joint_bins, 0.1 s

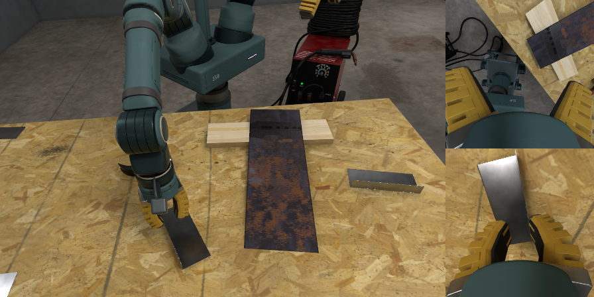R joints 33 48 -19 58 3 54 -23, 553 -640 60, 13 -6 -99, -39 -92 0, 26. L joints -37 43 -1 68 -16 82 40, 544 -102 308, 0 0 -100, 0 -100 0, 87. Torso joints 95. Camera 894 -806 550, -53 52 -67, 73 68 -6

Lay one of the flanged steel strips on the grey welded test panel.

131 133 129 125 129 126 125 70 128 128 128 128 128 128 128 254 128
